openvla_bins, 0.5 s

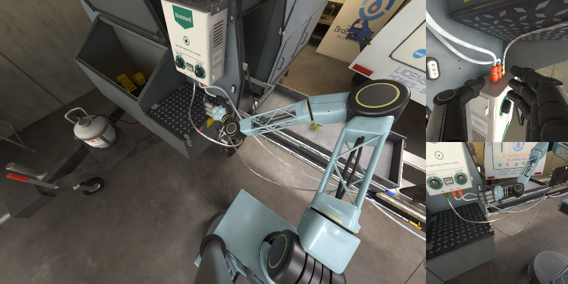R 0 -257 861, -41 -73 56, -91 35 -21, 49, tips 0 -37 176, 30 35 178, 0 35 178, -30 35 178. Base. Camera 1852, 0 -51 -86

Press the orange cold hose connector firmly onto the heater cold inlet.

116 67 155 144 96 97 81 128 128 128 128 128 128 128 128 128 128 128 128 128 128 128
